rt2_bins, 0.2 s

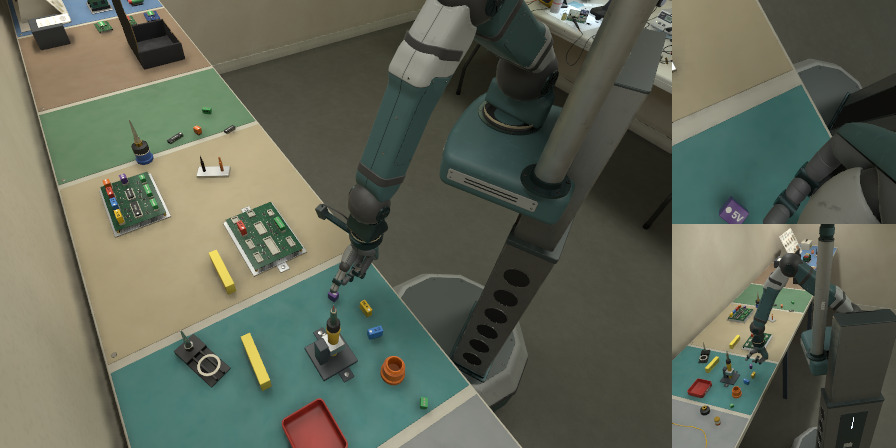R 209 435 54, 8 60 -80, -11 -79 -60, 20, tips 20 5 124, 20 39 113, 5 40 64. Base. Camera -47 902 849, 35 -57 -75, -85 -53 1

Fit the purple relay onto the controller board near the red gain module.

0 128 128 128 128 128 128 205 128 128 128 127 127 126 128 128 128 128 128 128
